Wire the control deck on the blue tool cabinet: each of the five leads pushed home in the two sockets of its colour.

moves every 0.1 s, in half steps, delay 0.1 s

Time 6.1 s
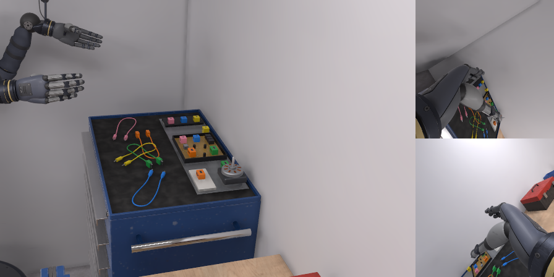C526 R411620576574504567565472430096t515488623i521606624m504606625r487607622l472604602e306686551 L397626708586502450455460420096t515512623i521394624m504394625r487393622l472396602e300683709

hold
R500494500 L500494500
R500482500e500482500 L500482500e500482500
R500470500e496466500 L500470500e496468498
R498468499e496464500 L498468499e495464497
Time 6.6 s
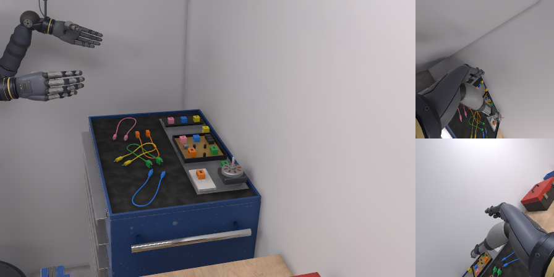C526 R411617576574504567565472429096t515488623i521606624m504606625r487607622l472604602e307684551 L397623708586502450455460420096t515512623i521394624m504394625r487393622l472396602e300682709

R498478499e497476501 L498478499e496476498
hold
hold
L502500501
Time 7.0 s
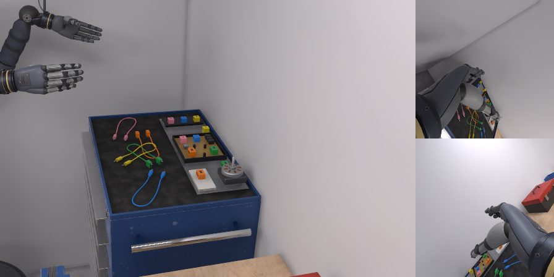C526 R411613576574504567565472430096t515488623i521606624m504606625r487607622l472604602e306679551 L397619708586502450455460420096t515512623i521394624m504394625r487393622l472396602e299676709

hold
hold
B500500498
B501500490
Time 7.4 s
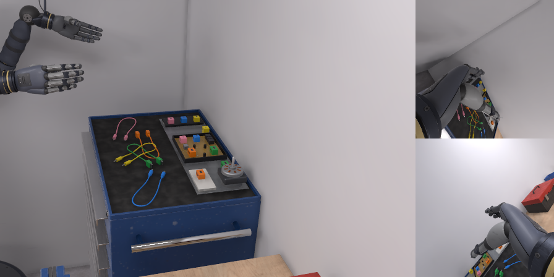C526 R411613576574504567565472429096t515488623i521606624m504606625r487607622l472604602e306679551 L397619708586502450455460420096t515512623i521394624m504394625r487393622l472396602e300676709

B503500476
B505500462
R503502495 L503500495 B506500450
R501502494 L503500495 B507500441
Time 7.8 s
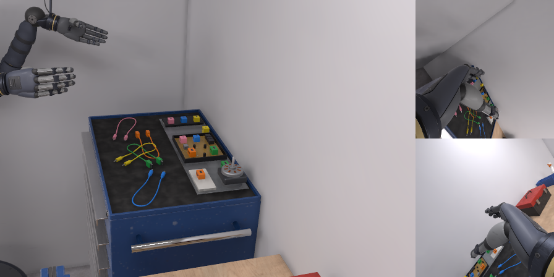C526 R407613565580504560559471424096t515488623i521606624m504606625r487607622l472604602e302679549 L405619698582502443448460424096t515512623i521394624m504394625r487393622l472396602e306676707

B508500434
L499500497 B509499429
B509499426
R498500499 L501500498 B509499428
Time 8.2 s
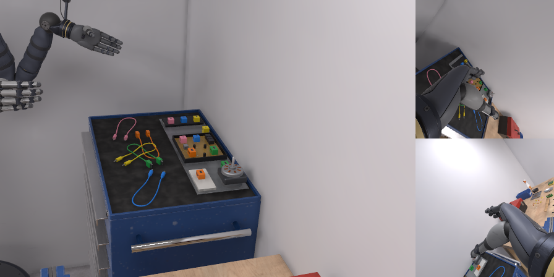C526 R396613537591504542542471414096t515488623i521606624m504606625r487607622l472604602e290679544 L421619668568502427433460437096t515512623i521394624m504394625r487393622l472396602e325676698

R498500499 B508499432
B508499437
R499498502 B507500446
L498498504 B505500457
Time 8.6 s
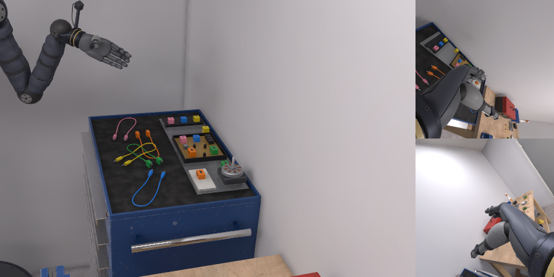C526 R379613514597504523523472407096t515488623i521606624m504606625r487607622l472604602e276679542 L431619636552502414422460452096t515512623i521394624m504394625r487393622l472396602e344676685

B503500469
B502500481
R502498505 L500500504 B503500494
L500500504 B511500500
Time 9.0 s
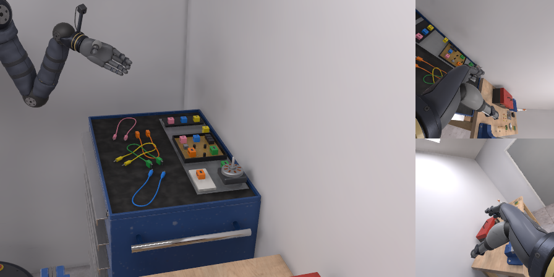C526 R371613506599504515515472405096t515488623i521606624m504606625r487607622l472604602e269679543 L432619623545502410418460458096t515512623i521394624m504394625r487393622l472396602e351676678

B523500501
B536500501
B547500500
B555500500
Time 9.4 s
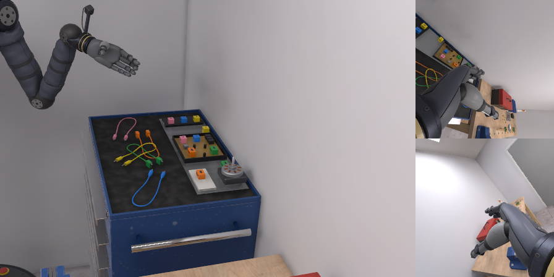C526 R380613501599504515515471405096t515488623i521606624m504606625r487607622l472604602e278679538 L442619619545502411418460458096t515512623i521394624m504394625r487393622l472396602e359676673

B559500500
B560500500
B559500500
B554500499
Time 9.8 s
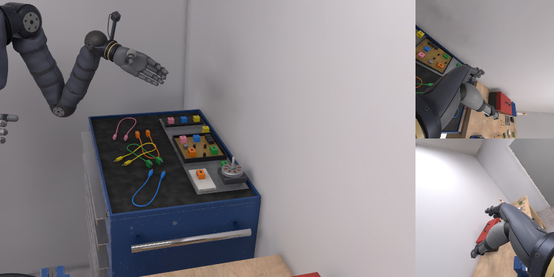C526 R404613486599504515516472405096t515488623i521606624m504606625r487607622l472604602e300679525 L465619604545502411418460458096t515512623i521394624m504394625r487393622l472396602e381676660

B545500499
R497500501 B534500500
B522500500
B509500501
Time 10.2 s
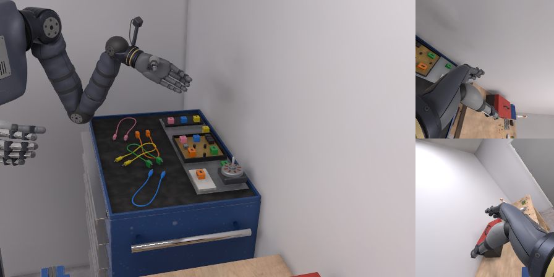C526 R421614475599505515516472405096t515488623i521606624m504606625r487607622l472604602e317679514 L482620593545502410418460458096t515512623i521394624m504394625r487393622l472396602e399676649

B505500510
B510500527
L501500503 B518501544
R515504497 B524501556
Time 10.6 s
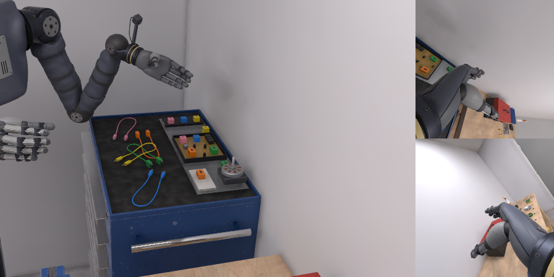C526 R427613480598504520520471406096t515488623i521606624m504606625r487607622l472604602e323679511 L482618601549501413420461454096t515512623i521394624m504394625r487393622l472396602e400676649

L514508499 B526501559
R508502502 B525501557
B521501548
B514500533
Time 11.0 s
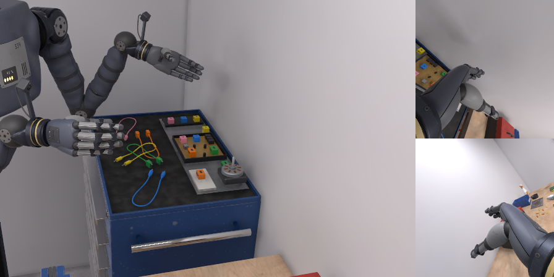C526 R459614493593505537537472411096t515488623i521606624m504606625r487607622l472604602e348679506 L491620622564502423430460441096t515512623i521394624m504394625r487393622l472396602e399676655

R489496499 B506500514
R492498493 L496496495
R494500494
hold
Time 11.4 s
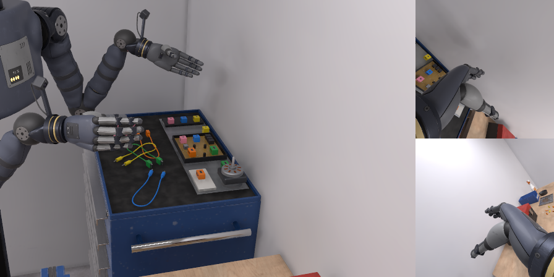C526 R463613497591504541540472413096t515488623i521606624m504606625r487607622l472604602e356679505 L491619627567502426432460438096t515512623i521394624m504394625r487393622l472396602e398676657

hold
hold
hold
hold
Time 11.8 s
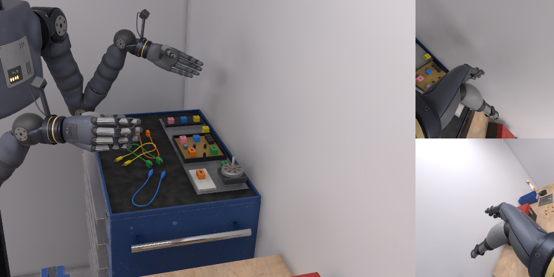C526 R463613497591504541540472413096t515488623i521606624m504606625r487607622l472604602e356679505 L491619627567502426432460438096t515512623i521394624m504394625r487393622l472396602e398676657

hold
hold
Li498500500m500512501r500507501l500501500
Li496500500m500543488r500533498l502518507
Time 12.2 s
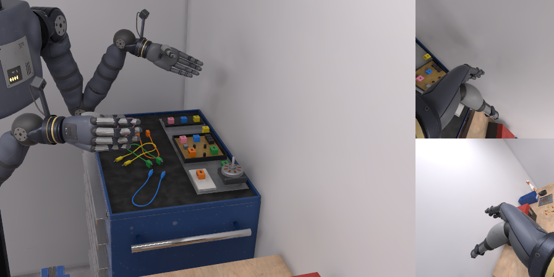C526 R463613496591504541540472413096t515488623i521606624m504606625r487607622l472604602e356679505 L491619627567502426432460438096t515512623i521394624m504394625r487393622l472396602e398676657

Li495500500m501558464r502561474l505549500
Lm502542455r502554453l507562474
Li498500500m502518467r504529453l505542454
Lm501504486r502506474l503513462
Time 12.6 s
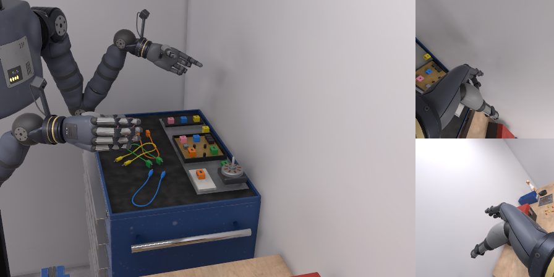C526 R463613497591504541540472413096t515488623i521606624m504606625r487607622l472604602e356679505 L491619627567502426432460438072t515512623i516396624m505454586r490458586l478457590e398676657

Lm500502493r500501491l501500483
Lm500501495r500500495l501500494
L510500503502502501500t500493501i500507501r500499496l500500496
L527496508505510503500t500488501i500511501
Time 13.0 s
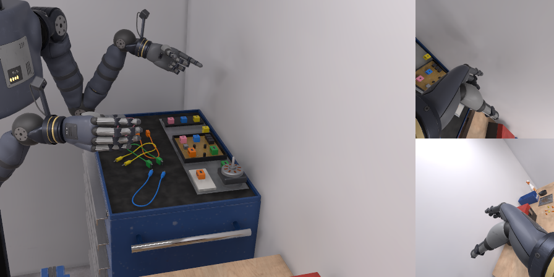C526 R463613497591504541540472413096t515488623i521606624m504606625r487607622l472604602e356679505 L491619627567502425432460438071t515512623i515395624m506457575r490460568l479461561e398676657

L531506510512518504500t500487501i500513501
L510528510518528505500t500489497i500514491
L480548503524536506500t500489491i500514486
L450560496528542504500t501487483i501511484
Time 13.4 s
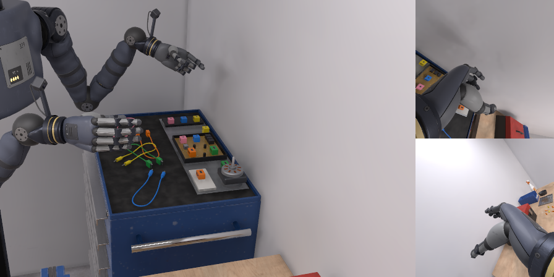C526 R463614497591504541540472413096t515488623i521606624m504606625r487607622l472604602e356679505 L494624628553513416424464446044t515495623i515415620m506457574r490459566l479461560e401673666

L435566490530544503500i501510491
L435570485531546501500t500489491i501510496
L441572484532548499500t500490497i500506499
L446574487533548498500t501490499i501505500
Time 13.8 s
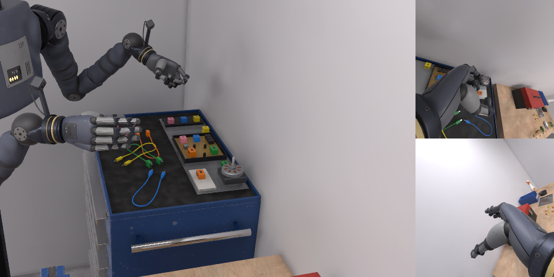C526 R463613497591504541540471413096t515488623i521606624m504606625r487607622l472604602e356679505 L479640625522534409409473468023t516481607i517429608m506457574r490459566l479461560e387668679

L451574489533548493500t501495500i500501500
L455574491533550490500t500498498i501507497m500500499r500500499l500500499
L459574492531550489500t499505500i500503500m500499500r499500500l501500500
L464574492530548487500t500499500
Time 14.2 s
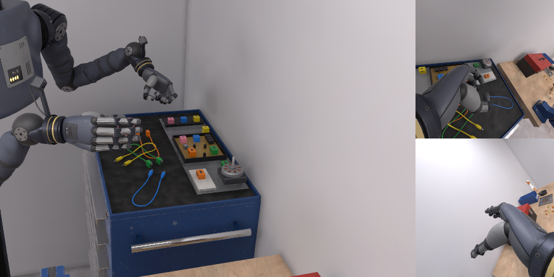C526 R463613497591504541540471413096t515488623i521606624m504606625r487607622l472604602e356679505 L468657623492556418402482498014t517474606i518434606m506457574r490460566l479461559e380663687

L465574493529548484500m500500501l500500501
L465576493528548481500t501496500e499490511
L468574492525548479500t501493497i502509496m500500499r500500499l500500499
L470570493523546478500t500499500i500501500m500499500r501500500l501500500
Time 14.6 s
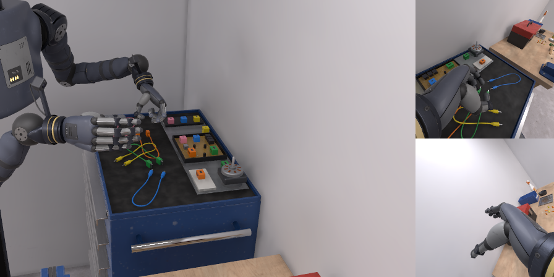C526 R463613497591504541540472413096t515488623i521606624m504606625r487607622l472604602e356679505 L459675622473574438405491531012t517473606i517434608m506457574r490460566l478461560e379659691

L473566495520542479500m500500501
L477558497516538479500m500500501
L481550497511528483500
L486540497505514491500i500499500
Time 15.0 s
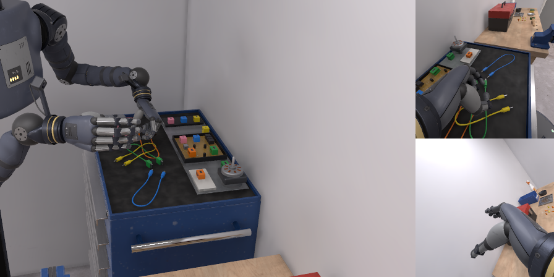C526 R463613497591504541540472413096t515488623i521606624m504606625r487607622l472604602e356679505 L453689621470586459418499558011t517472606i517435608m506456575r491460566l479461560e379658692

L490530497502506496500
L494518499
L498508499
L500504500
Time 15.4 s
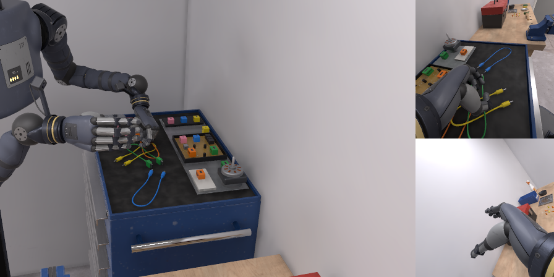C526 R463613497591504541540472413096t515488623i521606624m504606625r487607622l472604602e356679505 L451695621470587462421500561012t517472606i518434608m506456575r491460566l479461560e377658692

hold
hold
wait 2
L495518497500498500500
L489538492
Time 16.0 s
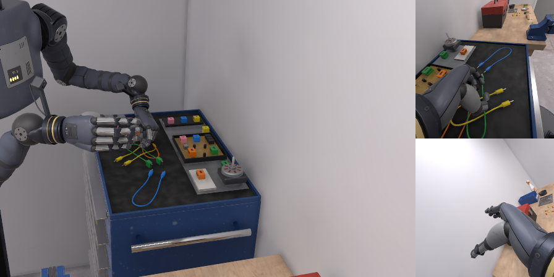C526 R463613497591504541540472413096t515488623i521606624m504606625r487607622l472604602e356679505 L451695621470587462421500561012t517472606i518434608m506456575r491460566l479461560e377659691

L484546487500496500500
L480544482
L478534477500498500500
L479522475
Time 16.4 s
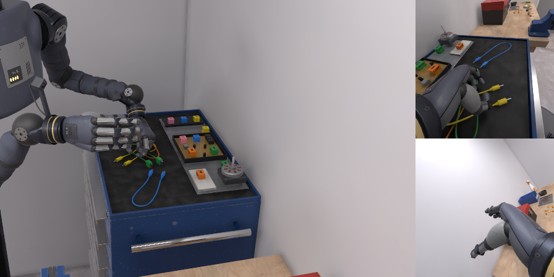C526 R463613497591504541540472413096t515488623i521606624m504606625r487607622l472604602e356679505 L448704618471587461420500560012t517472606i518434608m506456575r491460566l479461560e373661688

L484512480
L490504485
L491502491
L494502494
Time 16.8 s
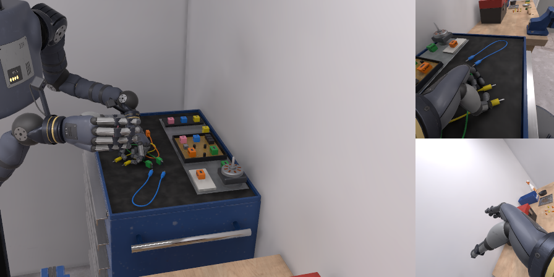C526 R463613497591504541540472413096t515488623i521606624m504606625r487607622l472604602e356679505 L445707614471587461419500559012t517472606i518434608m506456575r491460566l479461560e371663686

L497502496
Le493506492
Lt501500500
hold
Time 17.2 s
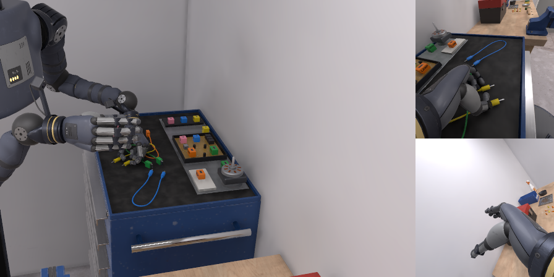C526 R463613497591504541540472413096t515488623i521606624m504606625r487607622l472604602e356679505 L444707613471587461419500559012t517472606i518434608m506456575r491460566l479461560e370663685

L498502499
hold
hold
hold
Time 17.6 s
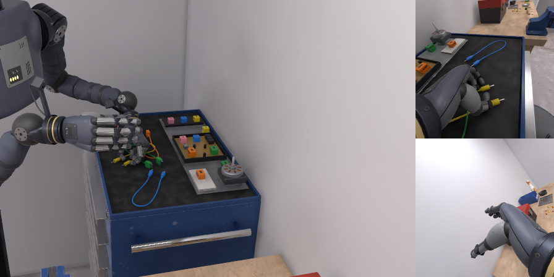C526 R463613497591504541540472413096t515488623i521606624m504606625r487607622l472604602e356679505 L444707613471587461419500559011t518472606i518434608m506456575r491460566l479461560e370664685

Lt500495500i501505500
hold
Li500505500
Li500505500
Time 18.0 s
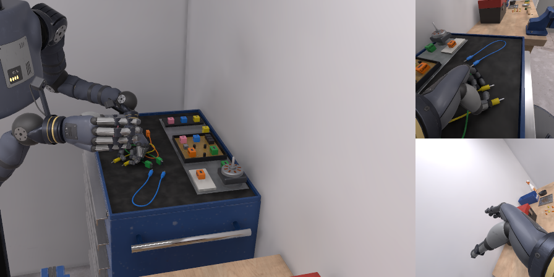C526 R463613497591504541540472413096t515488623i521606624m504606625r487607622l472604602e356679505 L444707613471587461419500559006t518469606i518438608m506456575r491460566l479461560e370664685

Lt499499500i500505500
Lt500498500i501505500
Lt500497500i501505500
Lt500498500i500503500
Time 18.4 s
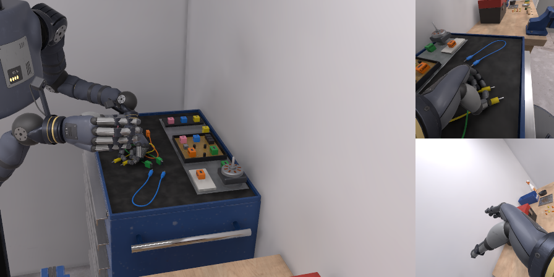C526 R463613497591504541540472413096t515488623i521606624m504606625r487607622l472604602e356679505 L444708613471587461419500559002t518466606i519443608m506456575r491460566l479461560e370664685

Lt500495497i501506496m500500498r499500499l500500499
Lt501488493i502512492m500500497r499500497l500500497
Lt502483490i504516489m500500497
Lm500500497r500500497l501500497
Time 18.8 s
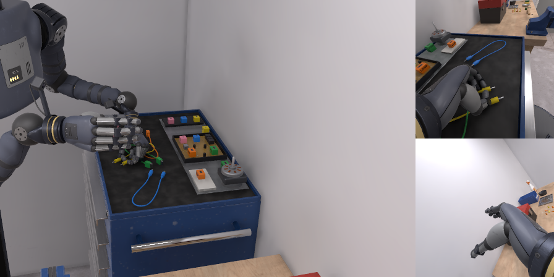C526 R463613497591504541540472413096t515488623i521606624m504606625r487607622l472604602e356679505 L444708613471587461419500559001t518466607i520444609m506456573r490460565l479461558e370664685

Lm500500497r500500497
Lm500500497l501499498
Lm500500497r500500497l500500498
Lm500500497l500500498
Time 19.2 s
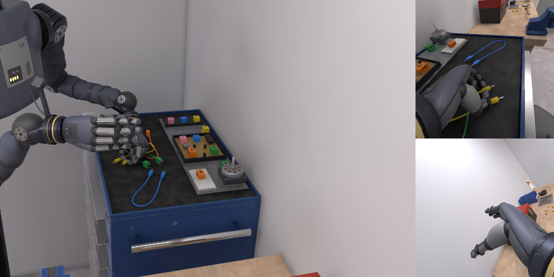C526 R463613497591504541540472413096t515488623i521606624m504606625r487607622l472604602e356679505 L444708613471587461419500559000t518466607i519445609m506456569r490460561l479460555e370664685

Lm500500497r500499497l500500498
hold
Lm500500497r500499498l500499498
L500494500t502479487i504520486m500499498r500499498
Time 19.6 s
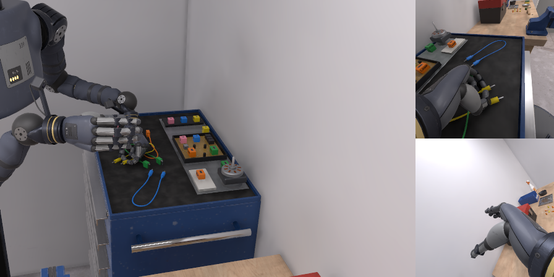C526 R463613497591504541540472413096t515488623i521606624m504606625r487607622l472604602e356679505 L444708613471587461419500559000t518466607i519445609m506456565r490459558l479460553e370664685

L501476503t502477485i505521484m500499498l500499499
L502456508i505522483r500499499l500499499
L505440521t503477484r500499499
L509428534504500497500
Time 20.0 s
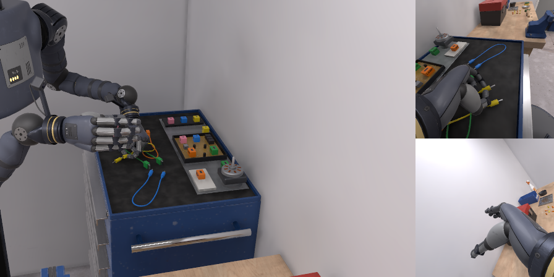C526 R463613497591504541540472413096t515488623i521606624m504606625r487607622l472604602e356679505 L445701614471587461419500559000t518465607i519445609m506455563r490458556l478459551e370662686

L513420548509500491500
L514418558516502488500
L516418563519502485500
L517422569520502484500e505462532
